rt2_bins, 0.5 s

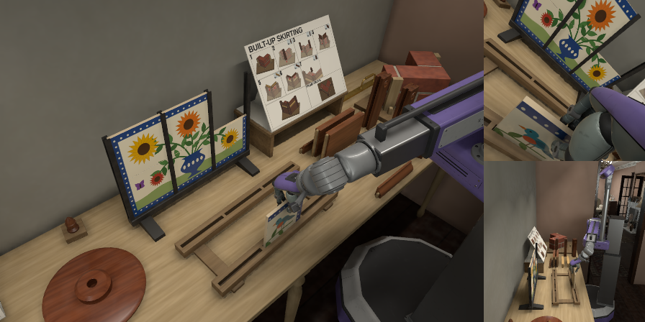R 142 611 151, 2 -9 -100, 96 27 0, 10, tips 15 32 122, 24 59 122, 6 57 123, -9 32 78, -18 32 70. Base. Camera -403 978 904, 68 -30 -68, -40 -92 0

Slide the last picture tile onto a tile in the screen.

0 128 128 128 128 128 128 255 129 133 126 127 125 127 128 126 127 128 128 128 128 128 128 128 128 128
